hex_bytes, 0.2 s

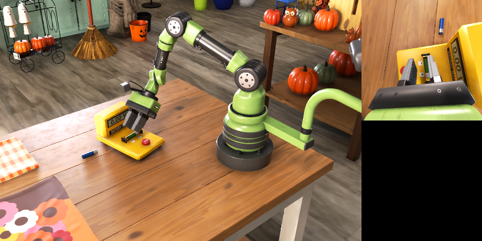R -158 657 1079, -45 71 -54, -79 -3 62, 27. Camera 737, 0 51 86, 100 1 0

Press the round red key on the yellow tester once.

8276D17E17FA7FD814FFF
